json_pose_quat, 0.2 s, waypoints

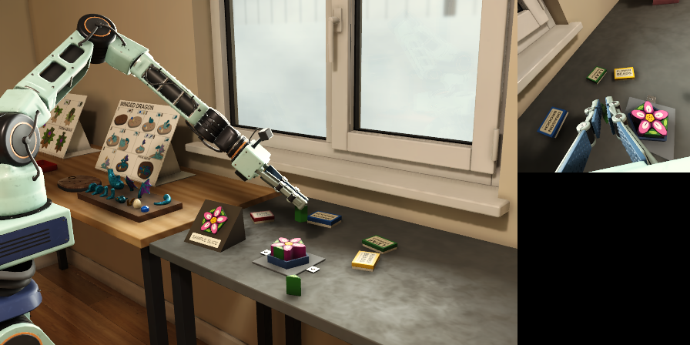R 584 -313 925, 39 -64 -66, -85 -52 1, 12. Base. Camera -398 -1093 1343, 71 66 -27, 67 -74 -4
{"arm": {"position": [0.584, -0.313, 0.925], "rotation": [0.204, 0.795, -0.445, 0.357], "gripper": 0.012}, "base": [0.000, 0.000, 0.000]}

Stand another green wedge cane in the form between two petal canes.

{"arm": {"position": [0.544, -0.320, 0.919], "rotation": [0.201, 0.803, -0.434, 0.356], "gripper": 0.000}}
